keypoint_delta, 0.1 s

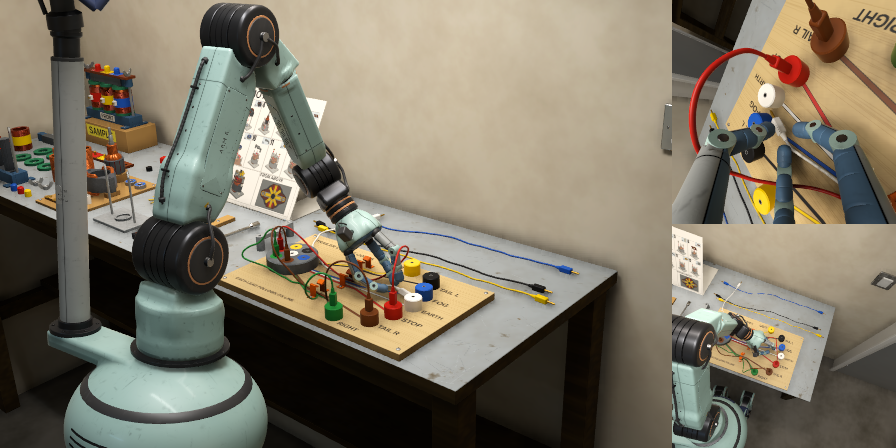R 71 735 1491, 54 74 -42, -57 68 46, 24, tips 0 -20 146, 17 10 146, -17 10 146. Base. Camera 782, -2 38 92, 100 5 0

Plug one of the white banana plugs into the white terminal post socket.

R508501501496498489493504496t500500500i500500500m499499500 B500500500
